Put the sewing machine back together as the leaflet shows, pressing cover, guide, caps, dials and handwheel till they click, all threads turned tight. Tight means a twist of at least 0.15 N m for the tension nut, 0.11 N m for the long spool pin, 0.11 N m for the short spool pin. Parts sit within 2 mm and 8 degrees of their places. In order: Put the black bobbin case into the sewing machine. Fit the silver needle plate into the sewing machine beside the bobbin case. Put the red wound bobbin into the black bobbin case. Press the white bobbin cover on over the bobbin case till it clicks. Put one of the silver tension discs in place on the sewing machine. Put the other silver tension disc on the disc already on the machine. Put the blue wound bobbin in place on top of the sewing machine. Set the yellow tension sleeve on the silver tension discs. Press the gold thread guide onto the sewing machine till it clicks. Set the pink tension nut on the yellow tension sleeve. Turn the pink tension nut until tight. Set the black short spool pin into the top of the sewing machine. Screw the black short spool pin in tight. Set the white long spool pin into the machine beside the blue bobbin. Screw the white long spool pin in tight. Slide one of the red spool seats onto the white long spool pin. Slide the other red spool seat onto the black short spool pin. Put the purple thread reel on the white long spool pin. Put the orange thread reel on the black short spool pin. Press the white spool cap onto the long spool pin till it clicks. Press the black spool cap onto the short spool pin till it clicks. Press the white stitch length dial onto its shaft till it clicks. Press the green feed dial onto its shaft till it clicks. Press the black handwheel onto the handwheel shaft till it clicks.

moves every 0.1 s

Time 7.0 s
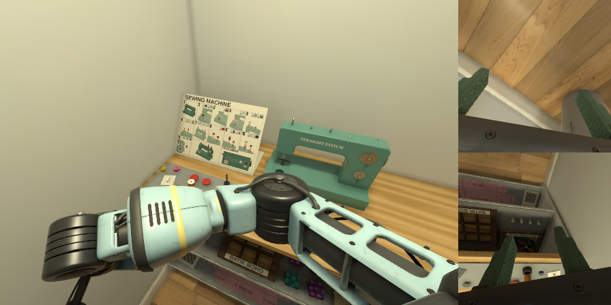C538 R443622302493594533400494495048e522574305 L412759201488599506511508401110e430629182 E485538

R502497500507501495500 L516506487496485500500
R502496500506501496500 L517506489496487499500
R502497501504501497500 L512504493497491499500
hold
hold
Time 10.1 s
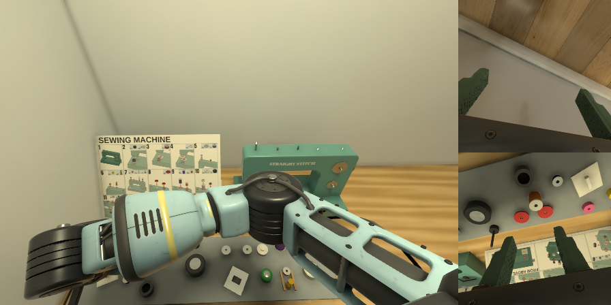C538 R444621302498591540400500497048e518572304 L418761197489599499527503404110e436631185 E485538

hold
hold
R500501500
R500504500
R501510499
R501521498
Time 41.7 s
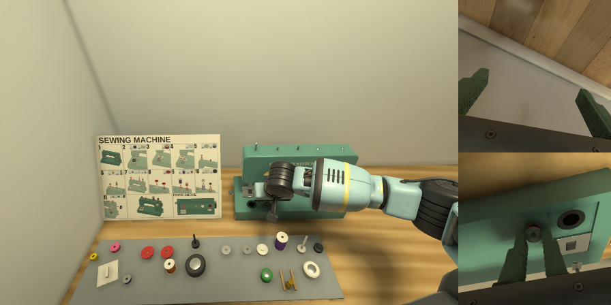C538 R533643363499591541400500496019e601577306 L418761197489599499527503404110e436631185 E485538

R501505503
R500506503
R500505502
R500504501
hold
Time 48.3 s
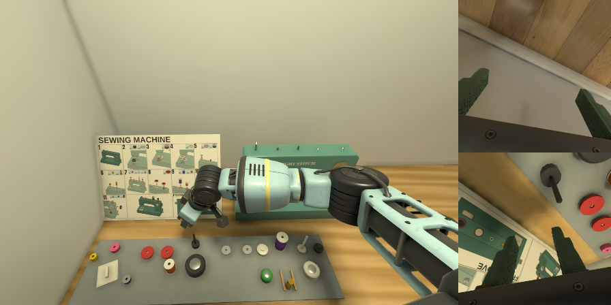C538 R468640342463591518458501409043e562578315 L418761196489599499527503404110e436631185 E485538

B499500518
B498501536
B497502551
B497502559
B497501559
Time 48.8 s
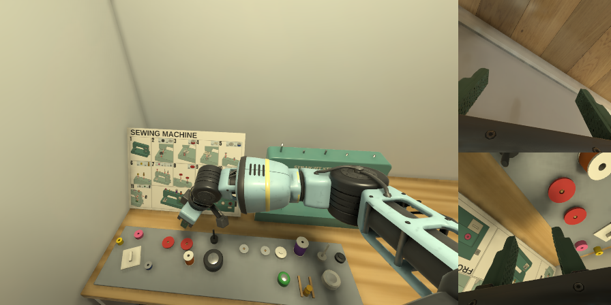C538 R468640342463591518458500409043e562578316 L419761196489599499528502404110e436631185 E485538

B497501550
B498501535
B499500516
hold
hold
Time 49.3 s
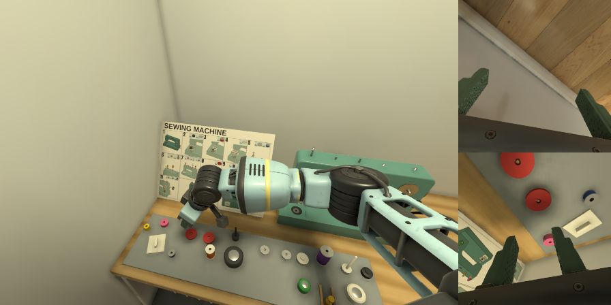C538 R468640342464591518458501409043e562578316 L419761197489599500527503404110e436631185 E485538

hold
hold
hold
hold
hold
R497501499500498500500
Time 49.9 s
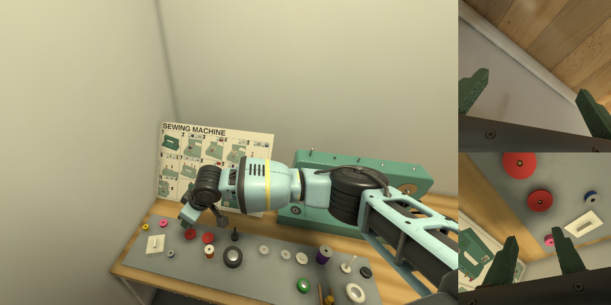C538 R468640342463591518458501409043e562578315 L418761196489599499527503404110e436631185 E485538

R492502497500494500500
R484504493500488500500
R476505489500482500500
R469507485500477500500
R466508484500475500500
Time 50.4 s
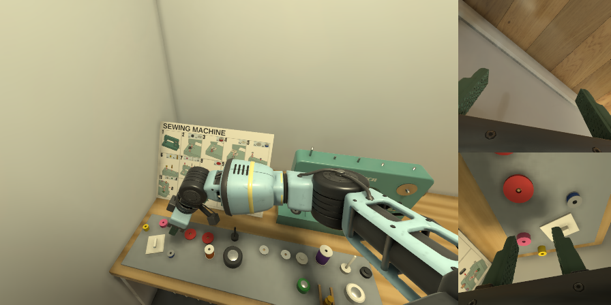C538 R456643337460591506487500401043e554579314 L418761196489599499527503404110e436631185 E485538

R466508485500476500500
R469507486500479500500
R474506488500485500500
R479505491500491500500
R485503494
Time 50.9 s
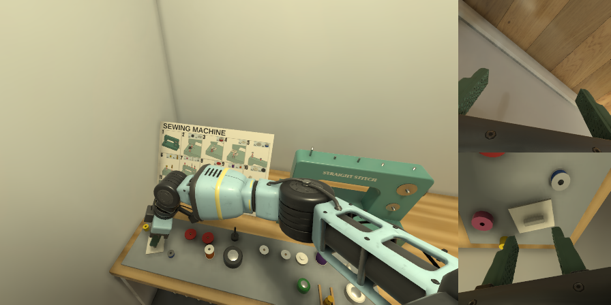C538 R442647330460591493516500401043e536581309 L419761196489599499527503404110e436631185 E485538

R491502497
R496501499
hold
hold
R500503500
R500507501
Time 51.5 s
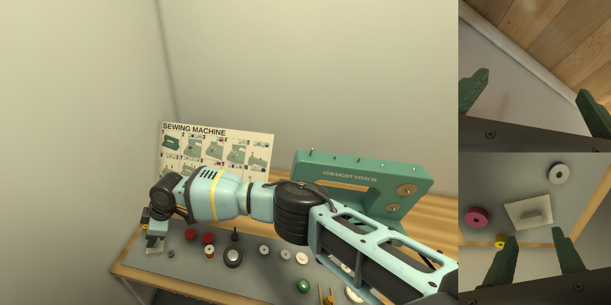C538 R441647330460591494516500401043e534581308 L418761197489599499527503404110e436631185 E485538

R500512501499500501500
R501514501e497504497
R500514500e497503497
R500511500
R500509499
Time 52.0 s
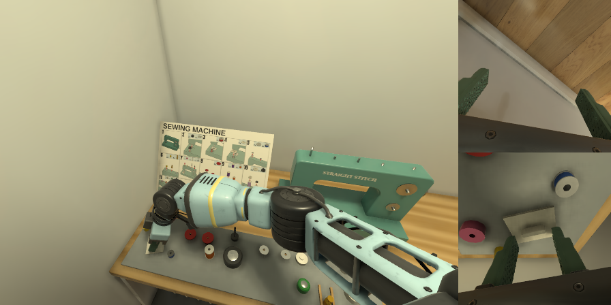C538 R441654330459591493516499401043e532584306 L419761196489599499527502404110e436631185 E485538

R500505501
hold
hold
hold
R500500500500500500477
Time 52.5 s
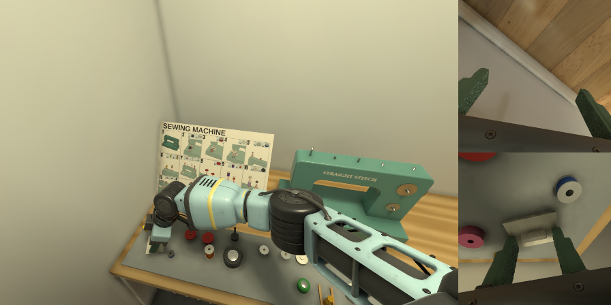C538 R441655330459591493516499401042e532584306 L418761196489599499527503404110e436631185 E485538

hold
hold
hold
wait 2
R500494500
R501487500
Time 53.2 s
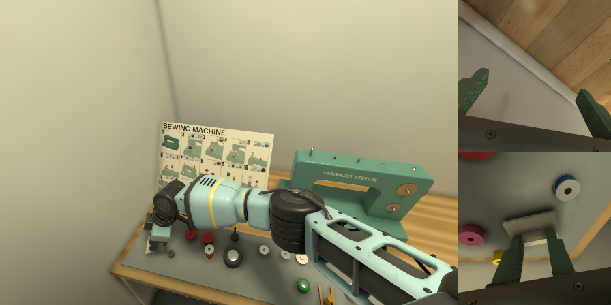C538 R441654330459591493516499401029e532584306 L418761196489599499527503404110e436631185 E485538

R502478500
R505474501500502500500
R515475504500507500500
R528481508500514500500
R544488511499521500500e550492515
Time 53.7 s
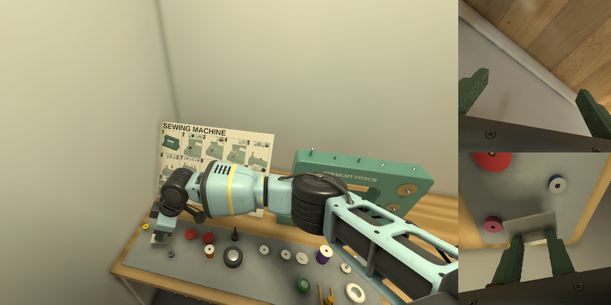C538 R449642332459591500501500400029e543579312 L419761196489599499527503404110e436631185 E485538

R555491513499526500500
R560493515500528500500
R560495514500529499500
R560494514499530499500
R561494515499530500500e550495495
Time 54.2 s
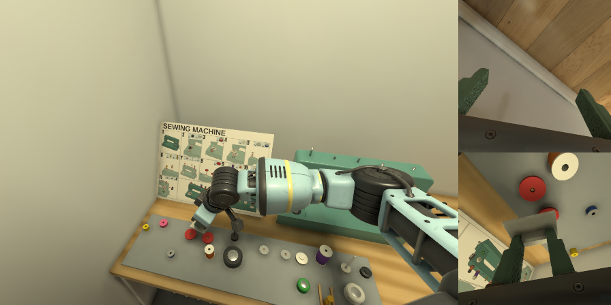C538 R481639341465591520450500413029e573577315 L418761197489599499527503404110e436631185 E485538

R561494515500529500500e548494493
R561494515500529500500e544495490
R561494514499530500500e542495487
R562493514500530500500e539494485
R562494513500529499500e537494484
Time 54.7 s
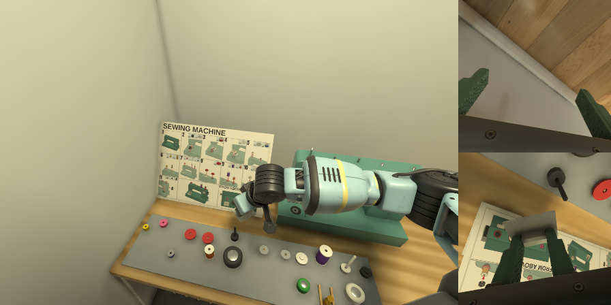C538 R515635348480591536412500452029e597574309 L418761197489599499527503404110e436631185 E485538

R562494513500529500500e534493484
R563494514500529500500e532492484
R562494513500529500500e529491483
R559495512499528500500e525491484
R554496510499525500500
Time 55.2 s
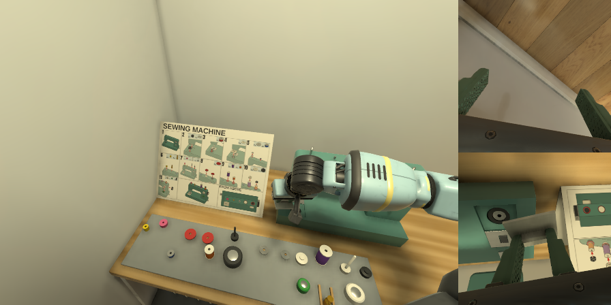C538 R547632355501591540400499503029e614570300 L418761197489599499527503404110e436631185 E485538

R542501507500520499500
R529502506500514499500
R516507504500508500500
R507510502500503500500
R501514500
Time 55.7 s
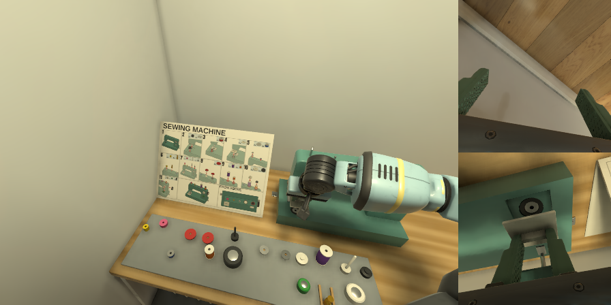C538 R559635357509591540402500521029e619569296 L418761196489599499527503404110e436631184 E485538

R499515500
R499514500
R500511500
R500506500
hold
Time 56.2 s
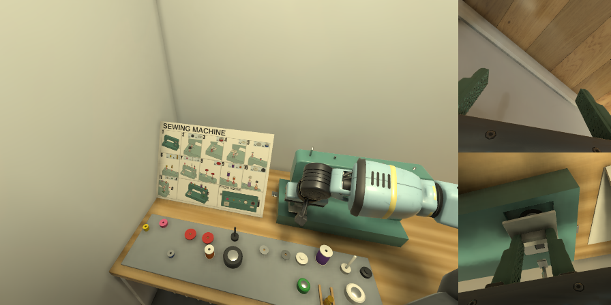C538 R558641358508591540402500521029e618572297 L418761196489599499527503404110e436631184 E485538

hold
R500502500
R500504500
R500507501500501500500
R500508501501501500500
R500509500
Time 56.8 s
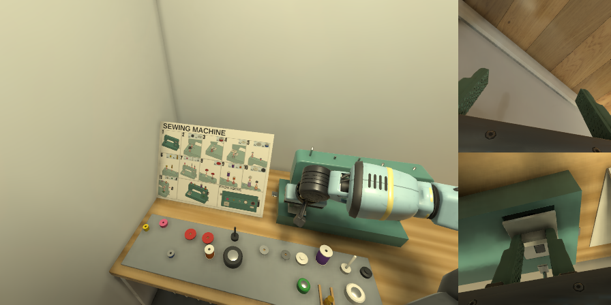C538 R558643358509591540402500522029e617573297 L418761196489599499527503404110e436631184 E485538

R500509500
R500511500
R500513500
R500516500e497503502
R500518501
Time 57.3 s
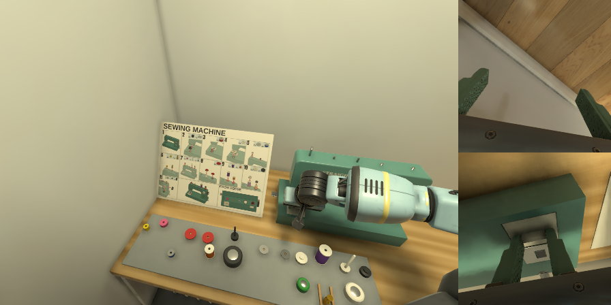C538 R558646359509590542402500522029e616574298 L419761197489599500527503404110e436631186 E485538

hold
hold
hold
R500513500
R500508500
R500503500
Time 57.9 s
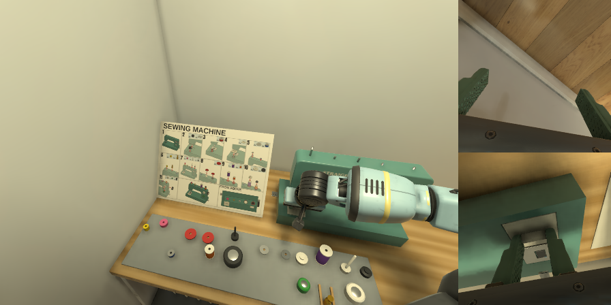C538 R558645358509590542402500522029e617574297 L419761196489599499527503404110e436631185 E485538

R500499500
R500498501
hold
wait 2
R500499501
hold
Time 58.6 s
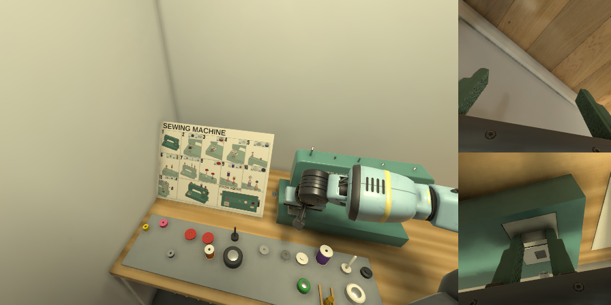C538 R558645358509591540402500522029e617573297 L418761196489599499527503404110e436631184 E485538

R500500501500500500510
hold
hold
hold
R500500499
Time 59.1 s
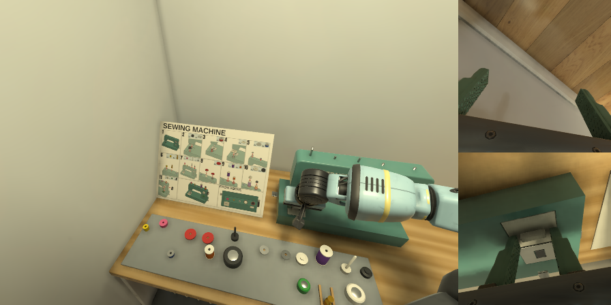C538 R558645358509591540402500522039e616573297 L418761196489599499527503404110e436631184 E485538

R500497499
R499493498
R496491494498500501500
R490492487495500501503
R480498478491500502500
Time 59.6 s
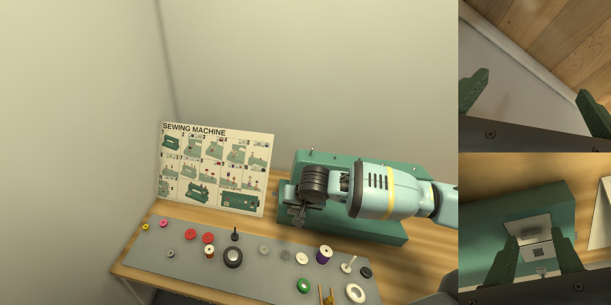C538 R555642354508593536402500522042e617572297 L418761196489599499527503404110e436631184 E485538

R470505470487499503500
R464509464484499503500e482507511
R462510461483500503500e479508512
R463510462484500503500e479510511
R466511463485500503500e480513509
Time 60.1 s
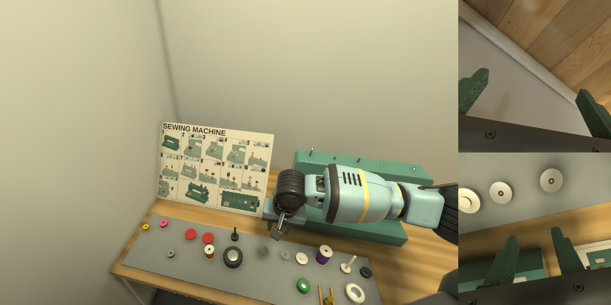C538 R537646334502600508402500521042e607577302 L419761196489599499527502404110e436631185 E485538

R471508470489500503500e483511506
R478506477494500502500
R485504486497500501500
R491503491
hold
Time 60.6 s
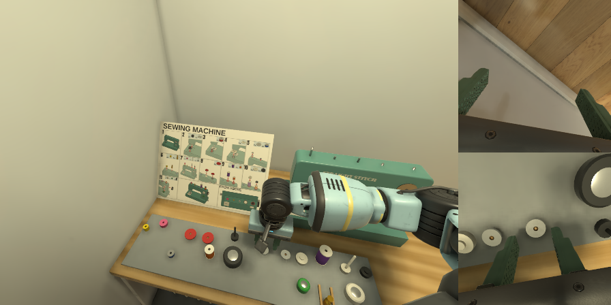C538 R527649325500600500402500521042e601581305 L418761197489599499527503404110e436631185 E485538

R499500499
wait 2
R500503500
R499507500
R499510500
R499511500
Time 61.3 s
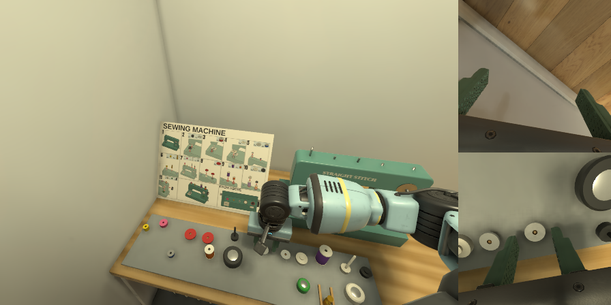C538 R527651325500600500402500521042e600583304 L418761197489599499527503404110e436631185 E485538

R500510500
R500509500
R500507500
R500505500
hold
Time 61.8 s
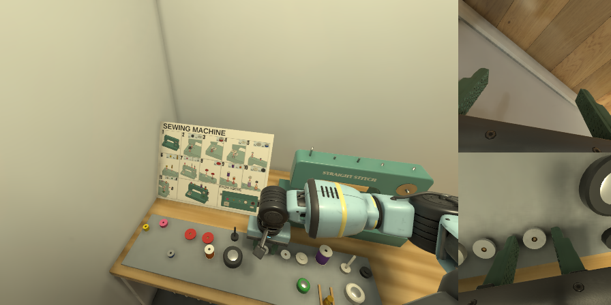C538 R527656325500600500402500521042e599584304 L418761197489599499527503404110e436631185 E485538

R500501500
hold
R500500500500500500482
hold
hold
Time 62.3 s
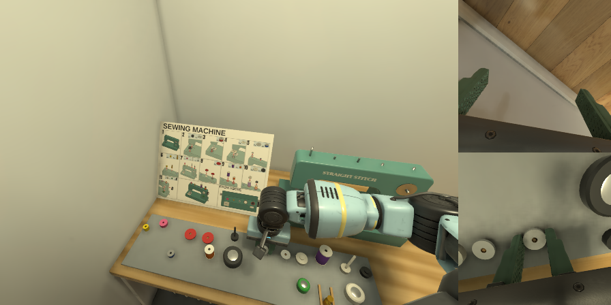C538 R527656325500600500402500521027e599585304 L418761197489599499527503404110e436631185 E485538

R500500500500500500494
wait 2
R500497500
R501492501
R503484504
R506477507
R511469513
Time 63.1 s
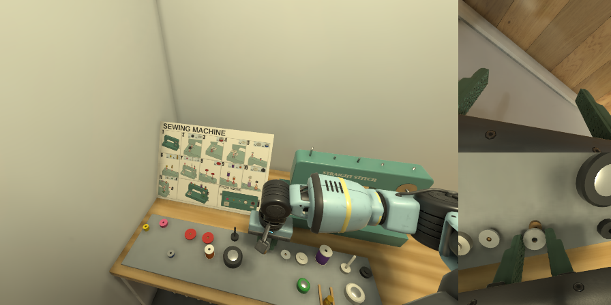C538 R528650327500600500402500521027e601582304 L418761197489599499527503404110e436631185 E485538

R516462519e512477503
R519458523e513475503
R520457525e512476502
R520457525
R520455526
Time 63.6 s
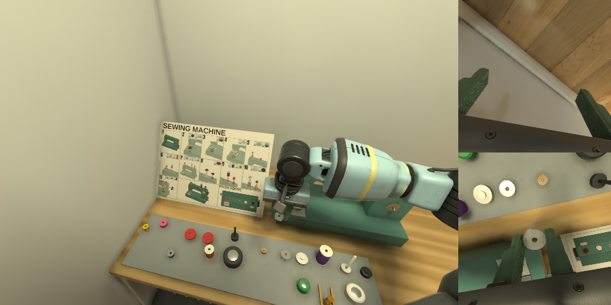C538 R538627339500600500402500521027e607570305 L418761196489599499527503404110e436631184 E485538

R521456525
R520456525
R520456525
R520457525
R521457525
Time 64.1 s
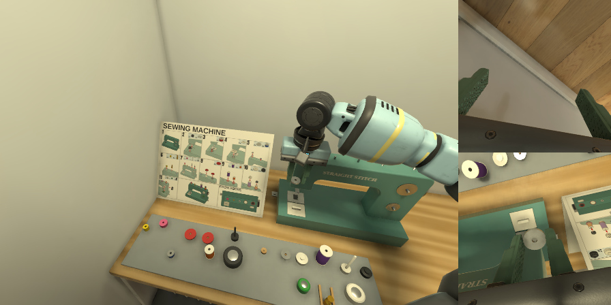C538 R549604353500600500402500521027e609560306 L418761196489599499527503404110e436631184 E485538

R520456525e497478504
R520456525
R520457525
R518464522e493477505
R514471519e493477504
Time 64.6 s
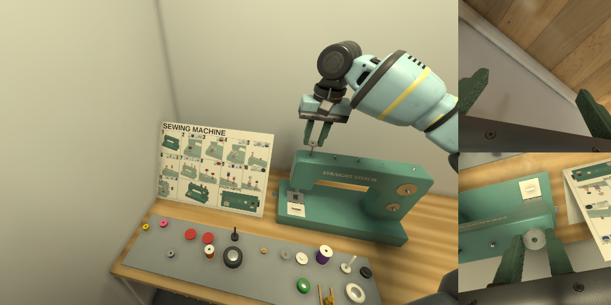C538 R559581366500600499402500521027e606548309 L418761196489599499527503404110e436631184 E485538

R511484513
R506496508
R503505504
R501506501
R500504500
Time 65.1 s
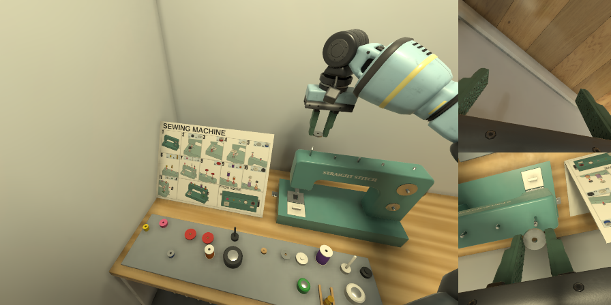C538 R562579370500600500402500521027e605546309 L418761196489599499527503404110e436631184 E485538

R499502500500499500500
hold
R500500500
hold
R500504500
R500509500
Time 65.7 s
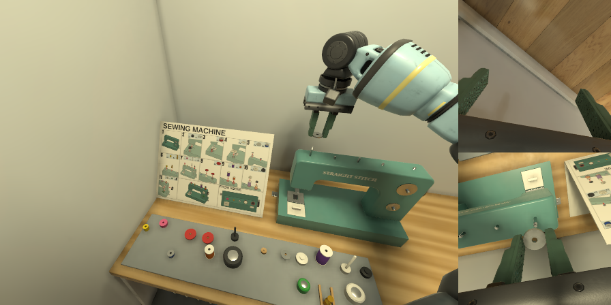C538 R562580370500600500402500521027e605546309 L418761196489599499527503404110e436631185 E485538

R500515500
R500518501
R500517501
R500515500
R500512500
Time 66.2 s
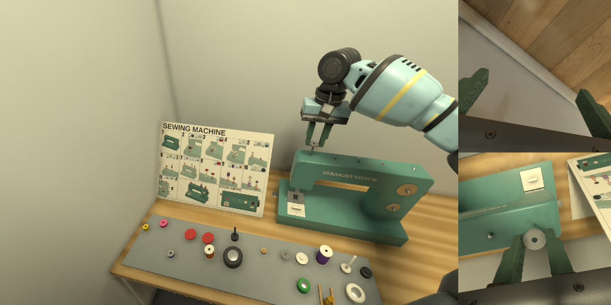C538 R562588370500600500402500521027e606550309 L418761196489599499527503404110e436631184 E485538

R500511500
R500513500
R500516500
R500516500
R500513500
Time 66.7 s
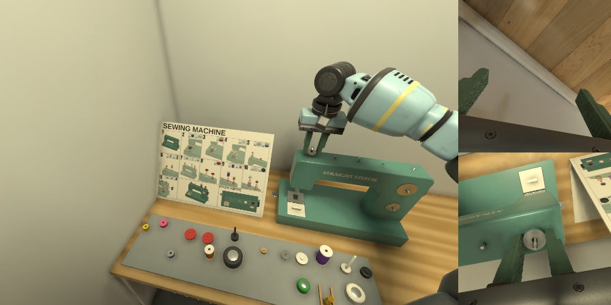C538 R562595370500600500402500521027e607553308 L418761196489599499527503404110e436631184 E485538

R500508500
R500504500
hold
hold
R499500500500500500510
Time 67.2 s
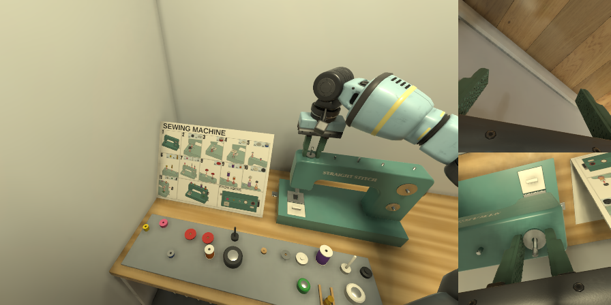C538 R562598370500600500402500521027e607554308 L418761196489599499527503404110e436631184 E485538

hold
R500500500
hold
R500499500
R500493500
R500487500
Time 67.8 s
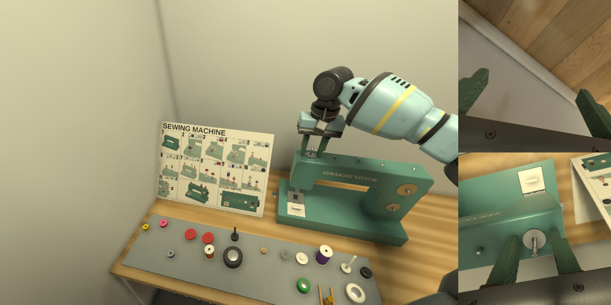C538 R562597370500600500402500521037e607554308 L418761196489599499527503404110e436631184 E485538

R500481498e501490499
R498479495500499500504e502489499
R496487487500496500500e506494496
R493502479500493500500
R490513473500490500500
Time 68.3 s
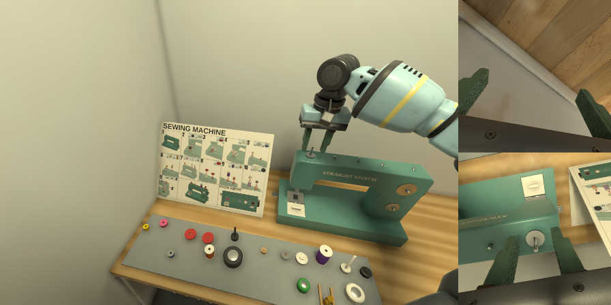C538 R560590365500600500401500515041e609551307 L418761197489599500527503404110e436631185 E485538

R489524469500488500500
R488532469500486500500
R488537470500485500500
R488541471499485500500
R488543472499485500500
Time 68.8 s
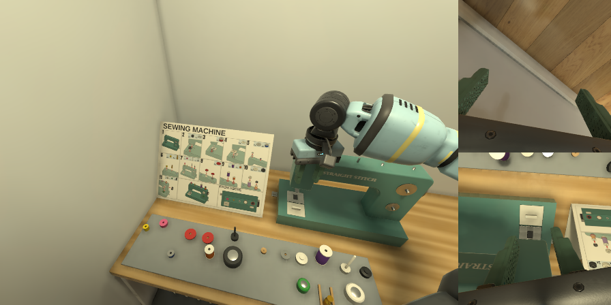C538 R554607349500600500401500490041e615558302 L418761197489599499527503404110e436631185 E485538

R488544472500484500500e505513494
R488545472500483500500e504512495
R488544472500484500500
R488544472500484500500
R488543472500485501500
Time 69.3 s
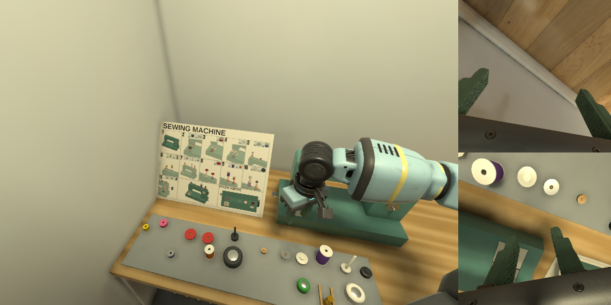C538 R548631333501600500408501461041e616566300 L418761196489599499527503404110e436631185 E485538

R489541474500486501500
R491534478500489500500
R493527483500494500500
R495518489500497500500
R497511493
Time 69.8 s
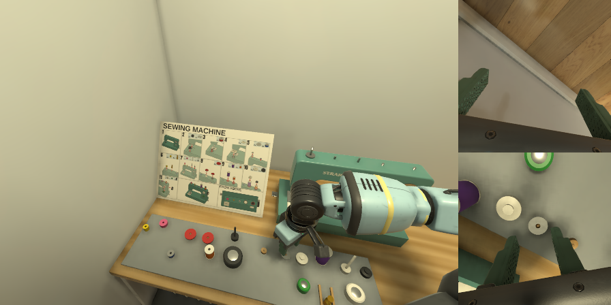C538 R544648323500600500416500446041e614574299 L418761196489599499527503404110e436631185 E485538

hold
R500501499
hold
hold
R500503501
R500506501
